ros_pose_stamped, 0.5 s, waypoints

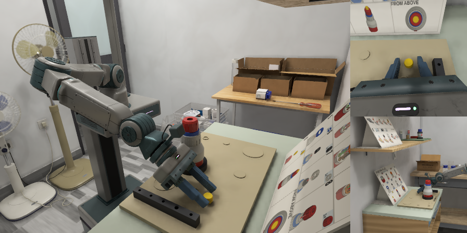R 763 -226 38, 78 18 -60, 22 -98 0, 41. Camera 980 -553 394, -63 68 -38, 75 66 -6
pose: {position: {x: 0.7631, y: -0.2256, z: 0.0378}, orientation: {x: -0.888, y: -0.100, z: -0.446, w: 0.048}}
gripper: {position: 0.0414}

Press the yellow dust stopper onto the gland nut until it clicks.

pose: {position: {x: 0.7630, y: -0.2253, z: 0.0445}, orientation: {x: -0.888, y: -0.100, z: -0.446, w: 0.048}}
gripper: {position: 0.0153}
